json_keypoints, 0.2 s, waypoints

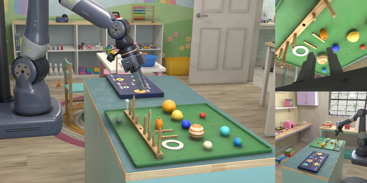R 454 -209 173, 36 -18 -91, 47 88 1, 26. Base. Camera 104 -1400 523, 26 92 -29, 97 -26 3
{"arm": {"points": [410.4, -187.0, 282.2, 443.5, -229.1, 172.4, 464.8, -188.7, 172.8]}, "base": [0.0, 0.0, 0.000]}

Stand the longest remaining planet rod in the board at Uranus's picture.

{"arm": {"points": [409.2, -236.5, 281.2, 437.8, -283.9, 172.3, 463.5, -246.2, 172.2]}}
